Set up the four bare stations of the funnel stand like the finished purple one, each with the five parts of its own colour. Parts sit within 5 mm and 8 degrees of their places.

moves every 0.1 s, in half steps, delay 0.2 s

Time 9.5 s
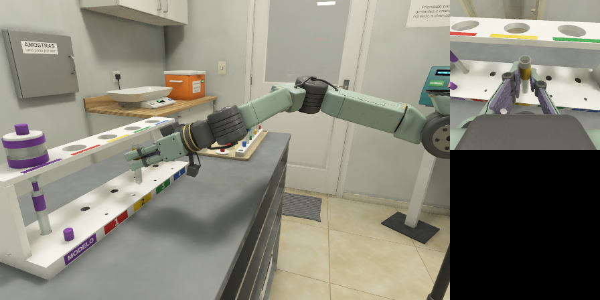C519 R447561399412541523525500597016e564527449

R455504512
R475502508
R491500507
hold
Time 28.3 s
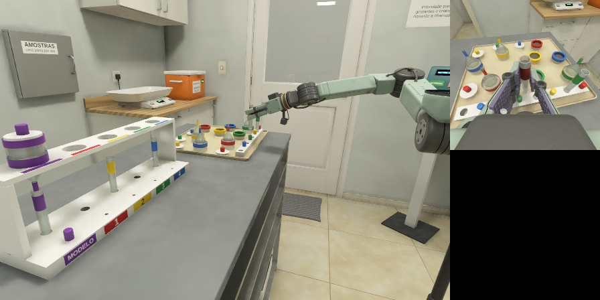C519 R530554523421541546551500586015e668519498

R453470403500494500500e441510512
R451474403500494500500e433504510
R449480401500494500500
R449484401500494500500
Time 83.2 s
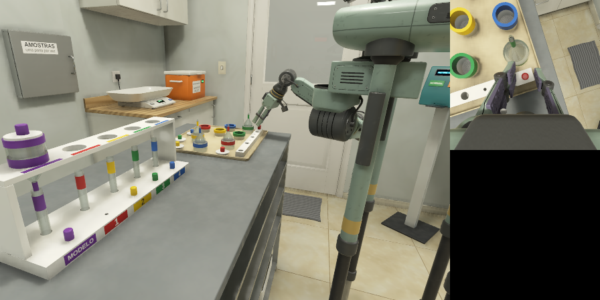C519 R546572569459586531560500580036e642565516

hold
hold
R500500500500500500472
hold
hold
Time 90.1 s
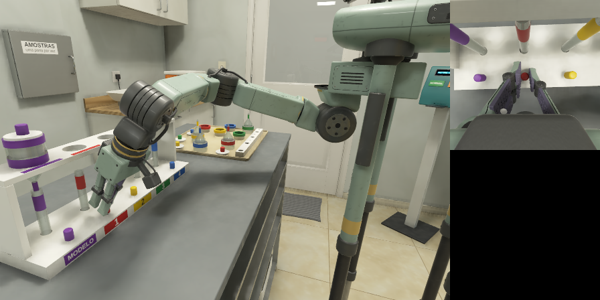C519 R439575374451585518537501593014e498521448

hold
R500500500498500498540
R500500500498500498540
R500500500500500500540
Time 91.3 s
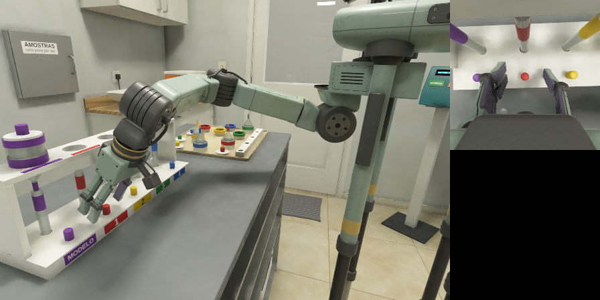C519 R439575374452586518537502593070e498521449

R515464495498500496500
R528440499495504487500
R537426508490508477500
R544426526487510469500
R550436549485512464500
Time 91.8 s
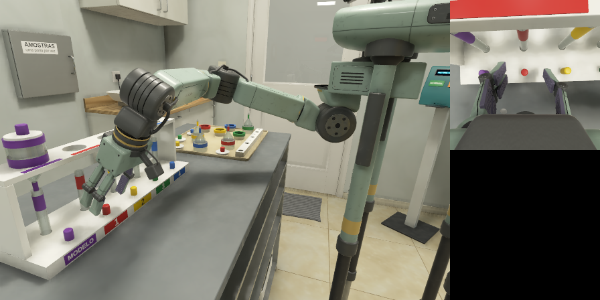C519 R442569374456588517538502592070e499518449

R552448569483514464500
R549460581483514466500
R544470587483514466500
R544476591483516466500e512522588
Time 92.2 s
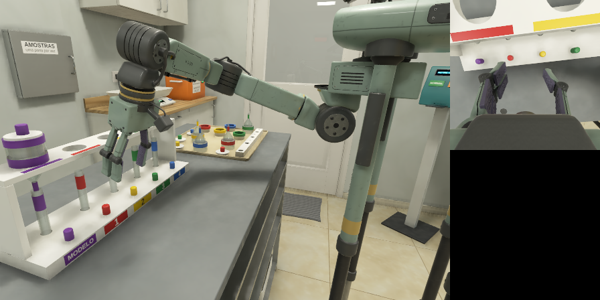C519 R452555382478597509546502589070e501514458

R541480594481516466500e521512592
R539484594481516468500e533500594
R537486596481518470500
R537486598481520472500e545508593
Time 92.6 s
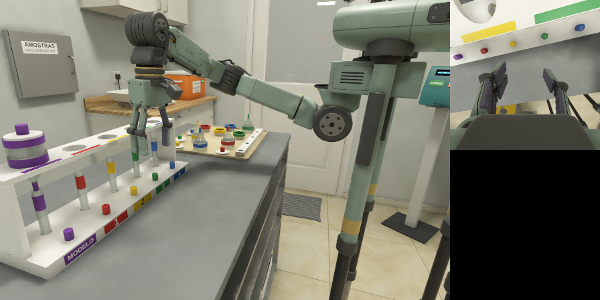C519 R461549401501600497555502583070e504516476

R536488602481522472500e553506593
R538488606479524472500e559512594
R536488606478524474500e569512593
R536490608478524478500e580508590
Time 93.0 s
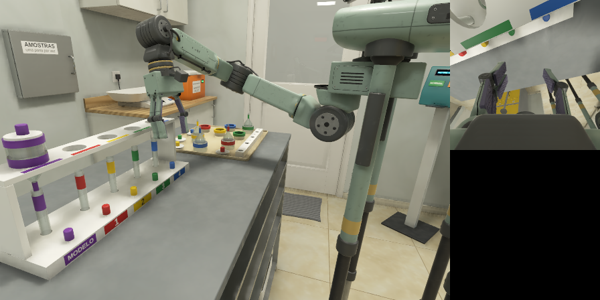C519 R469546421519596481567501575070e514517496

R536492608478526480500e577518582
R536494608478526480500e577532576
R536494608478528482500e584540572
R536496604479528486500e582538562
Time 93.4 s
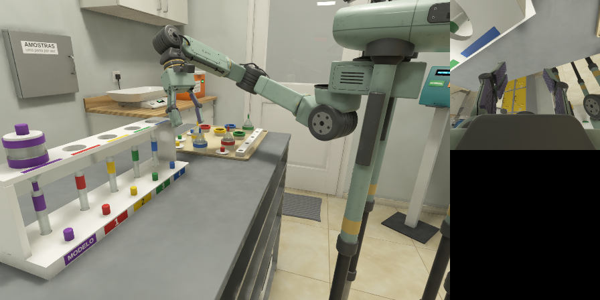C519 R477544443528588462579501562070e529520515

R536498606479530488500e585538556
R536500604479530488500e586538548
R536502606481532490500e590538543
R538504606481532492500e591538537
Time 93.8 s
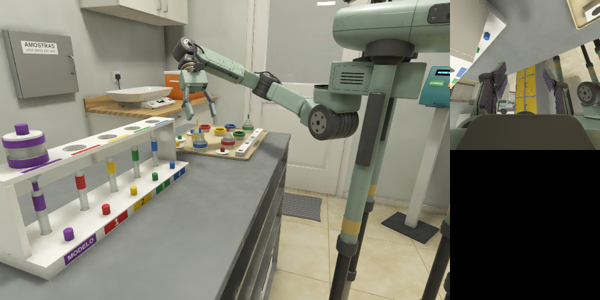C519 R484543465527577442590501543070e547528529

R536506604482532494500e588538528
R538510604482534496500e588538522
R538516602484532496500e589538515
R540518604486532499500e581536510
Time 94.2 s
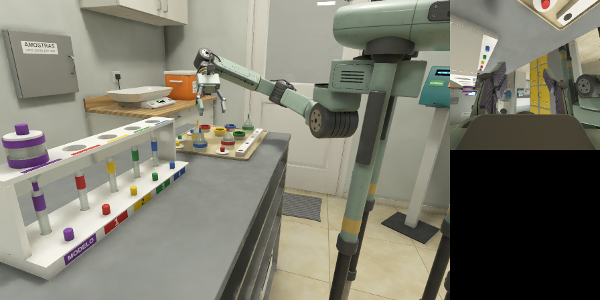C519 R493543490513565425598501518070e571539537

R541522598490524499500e568524504
R541528592494512499500e552498501
R537532580e534482499
R525526553e522474498
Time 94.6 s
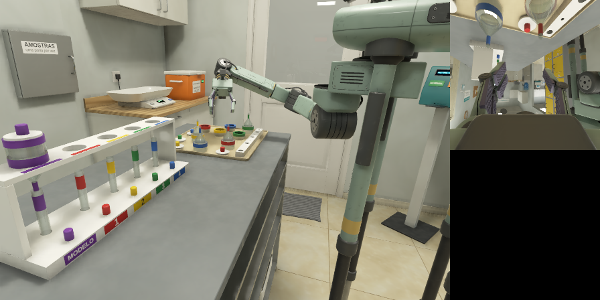C519 R501547509498558419600501499070e584544539

R515518528e516478498
R507508511
hold
hold
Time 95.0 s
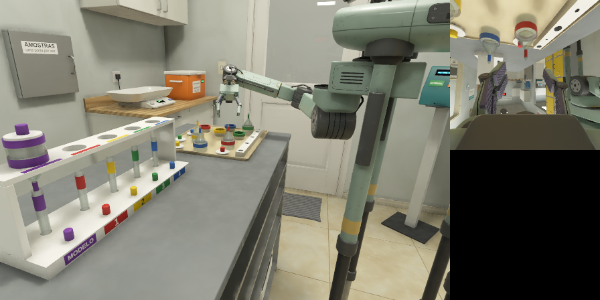C519 R507552521497557418600500497070e590540538

hold
hold
R499524490
R498548480
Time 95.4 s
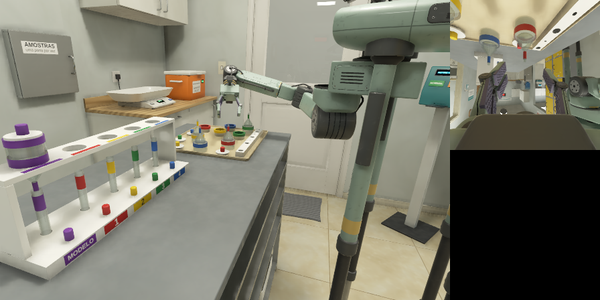C519 R507553522497557418600500497070e590539538

R499568472500502498500
R499574468
R499578466e518538498
R497576466
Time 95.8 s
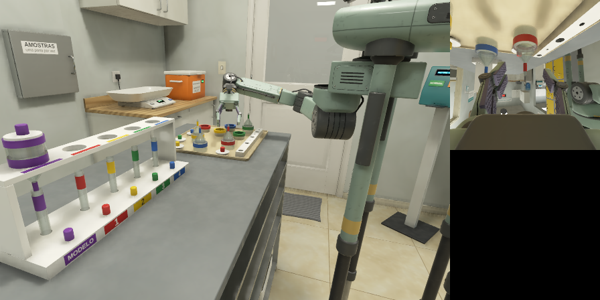C519 R507563517497557418600499496070e592545539

R499566472
R500548478
R501524488
R500508496
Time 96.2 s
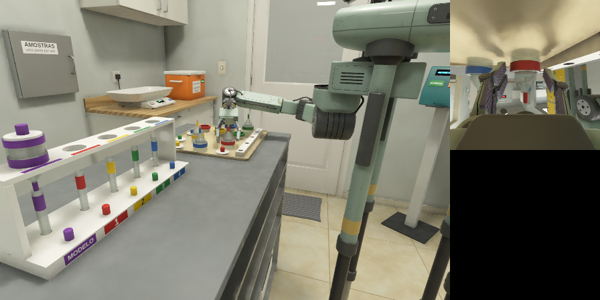C519 R506578510497557418600499496070e595553538

hold
hold
R500500500500500500480
hold
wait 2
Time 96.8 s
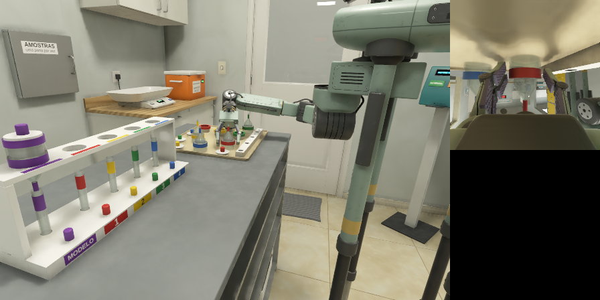C519 R506580509497558418600500496069e595555538

hold
hold
R500500500500500500492
hold
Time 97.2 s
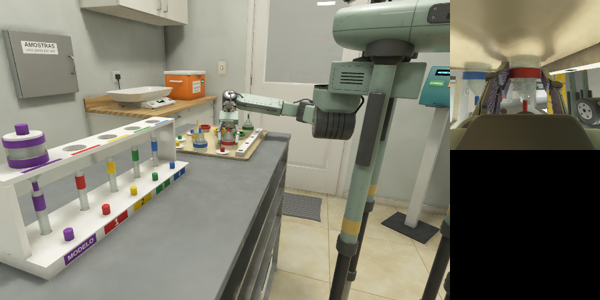C519 R506580509497557418600500496057e595555538

R498486500502498500500
R498462498506494503500
R493438489512486503500
R487426473518480506500e463438507
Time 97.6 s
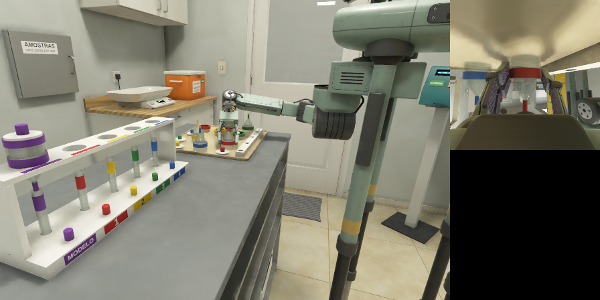C519 R506578509498558419600500497056e594553538

R476430454523474508500e451430503
R466444434525472510500e444434499
R459462424525472510500
R459476424525474512500
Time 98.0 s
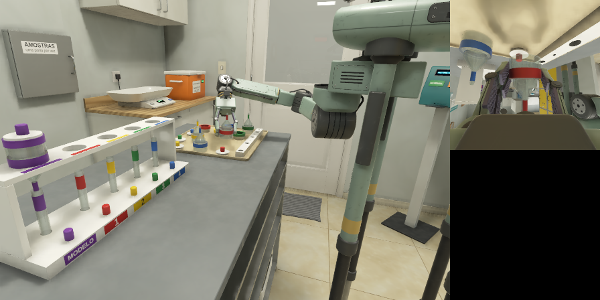C519 R504565504505567426599503510056e588543539

R461482424525474514500
R461490424525474514500
R461492424525476516500
R463496424527476517500e438456478
